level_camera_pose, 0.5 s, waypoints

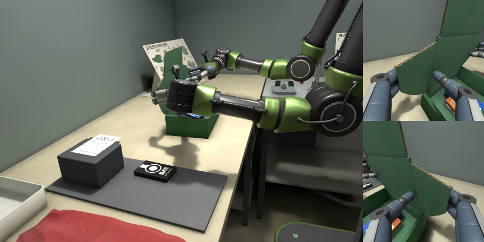R 5 242 1087, -90 26 -34, -36 0 93, 36, tips 0 -27 146, 12 26 147, -12 26 147. L -69 242 849, -54 26 80, 83 0 56, 36, tips 0 27 145, 12 -26 146, -12 -27 147. Base. Camera 393, -2 37 93, 100 4 0
R501560522410526466464500593036t500500500i500500500m500500500 L483560462446526580583500556036t500500500i500500500m500500500 B500500500

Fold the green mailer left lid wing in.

R504560519402521494494500600022t500511498i500492499m500495499 L487560463423521560561500579027t500493499i500505500m500503500
